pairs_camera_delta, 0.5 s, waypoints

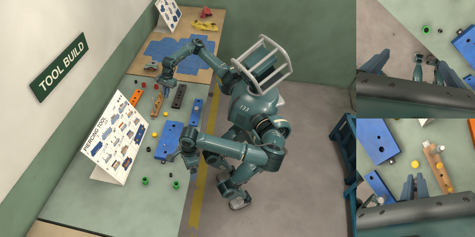R -76 -140 1444, -11 82 57, -88 -34 33, 9. L 42 207 1022, 2 67 74, -30 -70 65, 110. Base. Camera 1122, -2 -67 -74

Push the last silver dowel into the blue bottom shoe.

R: position x=+20 y=+132 z=-58 rotation rx=-0.7 ry=-0.4 rz=-0.2 grip=-9 | L: position x=+0 y=+0 z=+0
